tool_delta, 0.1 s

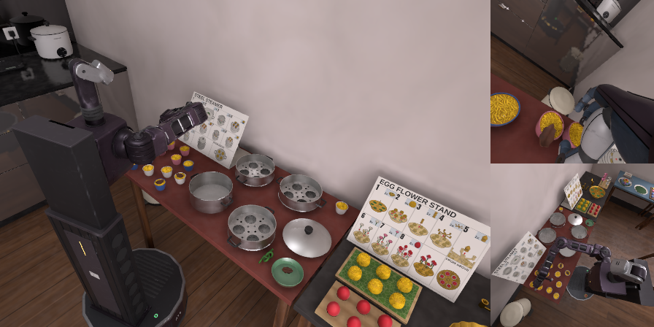R -411 932 1392, 0 100 0, -62 0 79, 30, tips 12 10 91, 13 68 92, 5 37 62, -8 34 55, -18 33 50. Base. Camera 1044, 3 61 79, 100 -4 0

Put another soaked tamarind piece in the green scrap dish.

R501499531500500498501t500500500i500500500m500500501r500500500l500500500 B500500500
